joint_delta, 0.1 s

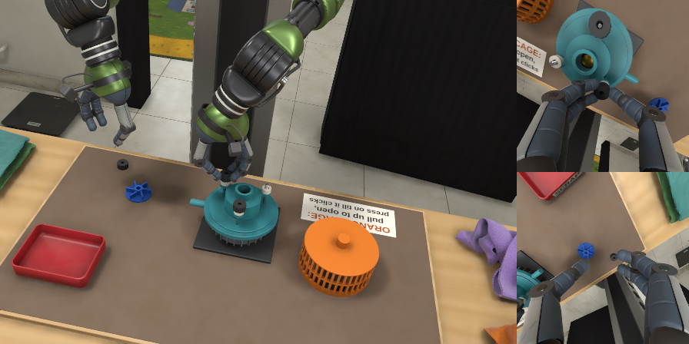R joints 18 -10 104 30 -80 115, 393 -288 173, -8 -8 -99, -69 -71 12, 40, tips 0 -29 145, 12 28 147, -12 28 147. L joints -32 14 70 29 -64 122, 458 -70 132, -2 11 -99, 13 -98 -12, 12, tips 0 16 145, 12 -14 146, -12 -13 147. Torso joints 823. Base. Camera 1149 -153 740, -74 16 -65, 10 99 12

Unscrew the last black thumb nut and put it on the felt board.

R500500500500500500501t500500501i500500500m500500500 L487481529423573693488t500491497i500506498m500506498 B500500500
